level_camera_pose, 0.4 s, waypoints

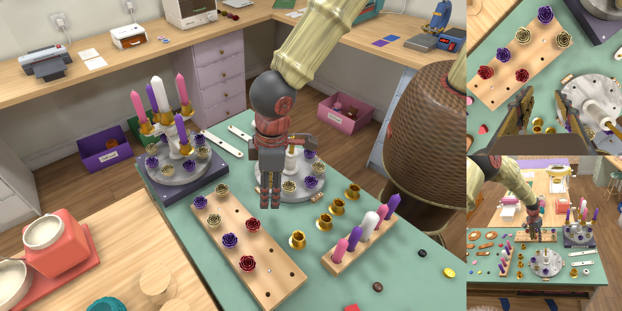R 51 537 413, 0 100 0, 4 0 100, 49. Camera 639, -5 70 71, 100 7 0
R513634353500600500504500600049

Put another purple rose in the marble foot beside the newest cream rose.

R488639330499600499504501600049
